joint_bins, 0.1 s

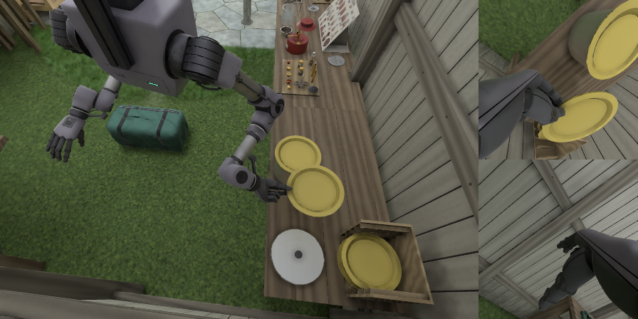R joints -55 14 138 -24 -18 16, 284 -303 1094, 52 -19 -83, 84 26 47, 96, tips 15 -12 123, 26 106 124, 5 106 125, -16 106 122, -40 102 103. L joints -37 28 120 -21 -105 -65, 125 546 1051, -25 97 -5, 3 6 100, 0, tips 14 -40 124, 21 -52 125, 5 -52 126, -12 -43 56, -28 -40 51. Torso joints 642. Base. Camera 514 510 1867, -47 -19 -86, -35 94 -2

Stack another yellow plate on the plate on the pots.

128 128 128 128 128 128 255 128 128 128 128 128 128 128 128 128 128 128 128 128 128 128 122 118 129 120 128 131 0 128 128 128 128 128 128 128 128 128 128 128 128 128 128 128 128 128 128 128
